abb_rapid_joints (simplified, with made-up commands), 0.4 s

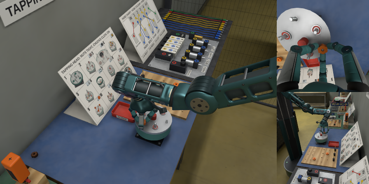R joints -45 44 44 -32 -112 -55, 455 299 97, 0 0 -100, -8 100 0, 26, tips 0 -23 151, 18 11 152, -18 10 152. Torso joints 828. Base. Camera -139 527 846, 69 -25 -68, -34 -94 -1
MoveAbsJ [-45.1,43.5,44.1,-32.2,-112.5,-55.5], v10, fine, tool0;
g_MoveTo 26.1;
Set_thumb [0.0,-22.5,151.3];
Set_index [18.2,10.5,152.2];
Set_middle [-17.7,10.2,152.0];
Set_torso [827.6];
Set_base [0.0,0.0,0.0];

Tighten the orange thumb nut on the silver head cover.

MoveAbsJ [-47.0,30.1,69.1,-39.7,-93.2,-100.5], v300, fine, tool0;
g_MoveTo 28.2;
Set_thumb [0.0,-23.4,151.3];
Set_index [18.5,10.6,151.8];
Set_middle [-18.0,10.3,151.6];
